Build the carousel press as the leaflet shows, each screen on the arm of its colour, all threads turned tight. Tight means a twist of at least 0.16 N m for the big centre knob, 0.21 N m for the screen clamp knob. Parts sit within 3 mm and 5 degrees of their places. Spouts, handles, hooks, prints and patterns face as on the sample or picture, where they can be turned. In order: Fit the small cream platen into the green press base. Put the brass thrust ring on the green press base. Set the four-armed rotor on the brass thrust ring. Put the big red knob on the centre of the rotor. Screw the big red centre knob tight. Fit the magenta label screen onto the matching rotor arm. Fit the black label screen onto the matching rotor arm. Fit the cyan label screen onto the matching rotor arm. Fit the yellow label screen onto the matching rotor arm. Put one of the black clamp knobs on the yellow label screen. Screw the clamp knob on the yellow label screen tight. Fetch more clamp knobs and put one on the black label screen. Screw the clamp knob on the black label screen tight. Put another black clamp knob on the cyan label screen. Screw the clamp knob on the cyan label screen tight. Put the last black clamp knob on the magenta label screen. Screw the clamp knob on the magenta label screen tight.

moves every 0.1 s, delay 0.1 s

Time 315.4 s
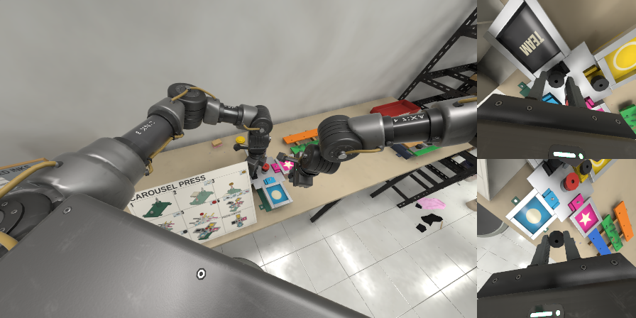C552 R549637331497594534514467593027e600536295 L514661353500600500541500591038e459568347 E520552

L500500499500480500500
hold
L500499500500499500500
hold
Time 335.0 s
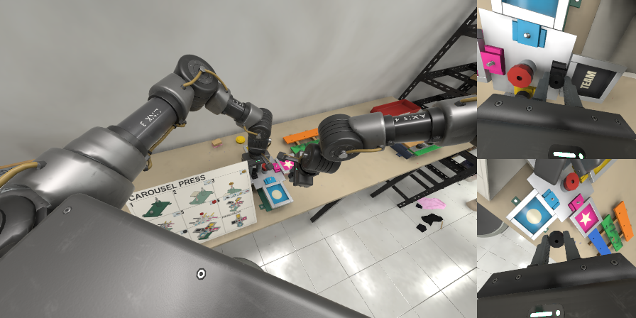C552 R549636332497594534514467593027e600536295 L515661353500600500406500467027e468552346 E520552

L500500500500459500500
L500500500500449500500
L500500500500444500500
L500500500501444500500
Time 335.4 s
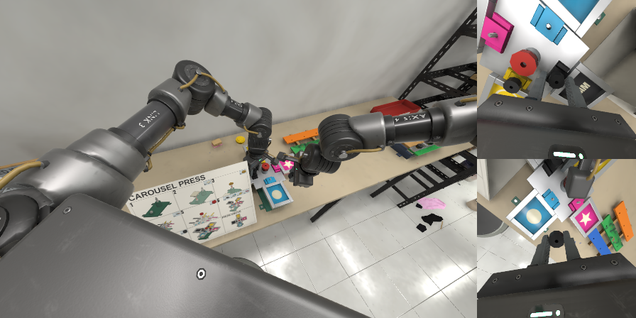C552 R549636331497594534514467593027e600536295 L515661353500600500442500419038e464557347 E520552

L500500499501445500500
L500500500500443500500
L500500500500443500500
L500500500500444500500
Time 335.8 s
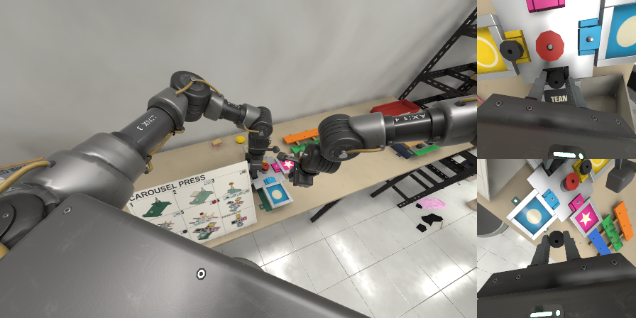C552 R549636331497594534514467593027e600536295 L515661353500600500507500400038e462562347 E520552

L500500499500443500500
L500500500500443500500
L500499500500444500500e496509499
L500500500500444500500e500500500
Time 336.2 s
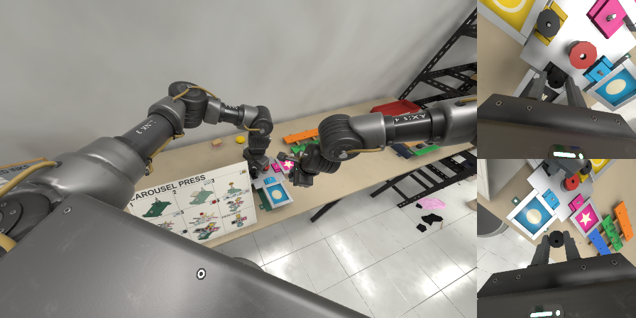C552 R549636331497594534514467593027e600536295 L515661353500600500576500436038e460568347 E520552

L500500500500444500500
L500500499500444500500e501500500
L500499500500444500500e501497500
L500499500500444500500e501498500
